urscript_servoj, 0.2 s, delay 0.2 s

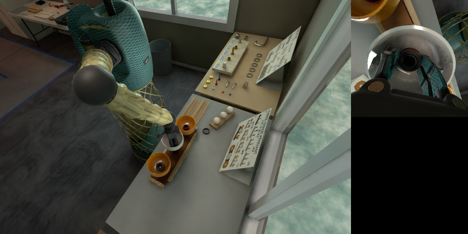R joints 125 37 10 131 -110 -30 -135, 495 -305 172, 1 0 -100, -65 76 -1, 53. Torso joints 827. Base. Camera 828 -752 1144, -33 51 -80, 90 43 -10
servoj([2.1786, 0.6443, 0.1663, 2.2944, -1.9165, -0.5262, -2.3477])
rq_move(133)
set_torso([0.827])
set_base([0.000, 0.000, 0.0000])

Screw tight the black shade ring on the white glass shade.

servoj([2.1708, 0.6836, 0.1909, 2.2934, -1.9041, -0.5649, -2.2044])
rq_move(154)
